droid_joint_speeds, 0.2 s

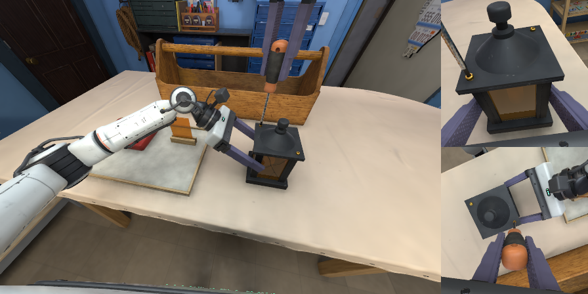R joints 127 13 -98 59 -59 108 -93, 498 -92 299, 0 0 -100, 62 78 0, 33. L joints 65 26 -64 93 -76 62 -43, 452 -93 83, -11 -82 -57, -99 14 0, 102. Torso joints 397. Base. Camera 150 5 417, 69 4 -72, 6 -100 0

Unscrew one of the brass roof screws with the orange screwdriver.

[0.00, -0.02, 0.01, 0.00, -0.01, 0.01, -2.18, 1.00, 0.00, 0.00, 0.00, 0.00, 0.00, 0.00, 0.00, 0.31, 0.001, 0.000, 0.000, 0.00]
